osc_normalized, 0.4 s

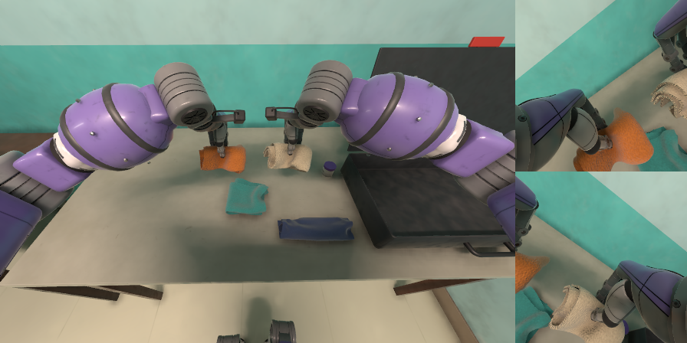R 539 -89 202, 1 0 -100, 100 0 1, 9, tips 14 25 125, 21 49 125, 8 49 126, -13 48 122. L 528 98 203, 1 0 -100, -100 0 -1, 10, tips 16 -24 125, 21 -49 125, 8 -50 126, -13 -48 122. Base. Head 0 49. Camera 161 0 519, 66 0 -75, 0 -100 0

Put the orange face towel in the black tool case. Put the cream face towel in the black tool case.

[0.000, 0.000, 0.000, 0.000, 0.000, 0.000, 1.00, 0.000, 0.000, 0.000, 0.000, 0.000, 0.000, 0.000, 0.000, 0.000, 0.000, 0.000, 0.000, 0.000, 0.000, 0.000, 0.000, 0.000, 0.000, 1.00, 0.000, 0.000, 0.000, 0.000, 0.000, 0.000, 0.000, 0.000, 0.000, 0.000, 0.000, 0.000, 0.000, -0.424, 0.000, 0.000, 0.000]
